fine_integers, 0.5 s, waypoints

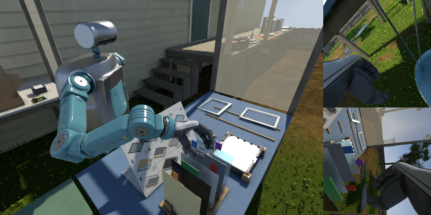R 600 -467 1182, 64 -24 -73, 56 80 22, 26, tips 15 26 124, 21 67 125, 4 67 125. L 90 256 613, 0 0 -100, -98 21 0, 40, tips 15 -19 125, 21 -75 125, 4 -75 126. Base. Camera 536 -846 1552, -15 85 -50, 99 15 -4
59978,-46744,118153,8102,22492,-154,2623,1509,2616,12434,2081,6732,12538,416,6746,12525,9021,25562,61256,-19689,24473,15,4045,1524,-1907,12461,2103,-7451,12490,423,-7453,12554,0,0,0

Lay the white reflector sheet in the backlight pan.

61158,-43936,115849,6161,22368,-106,2635,1530,2605,12402,2078,6751,12542,417,6802,12512,9027,25560,61257,-19688,24472,12,4078,1541,-1889,12382,2099,-7435,12483,423,-7500,12503,0,1,0
